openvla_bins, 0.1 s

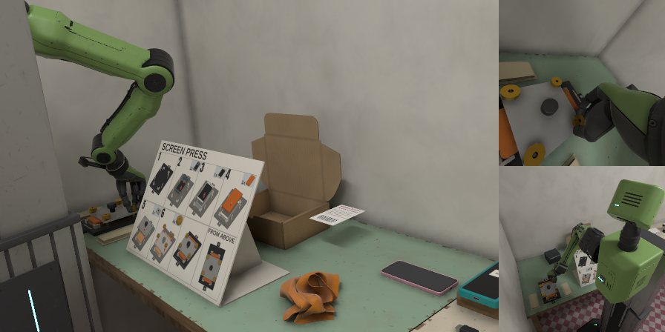R -347 120 1539, 11 98 19, 38 -22 90, 16, tips 16 31 124, 24 66 126, 5 58 124, -10 41 58. Base. Camera 528, -10 -96 -26

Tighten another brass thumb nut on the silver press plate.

128 128 127 132 140 132 0 128 128 128 128 128 128 128 128 128 128 128 128 128 128 128
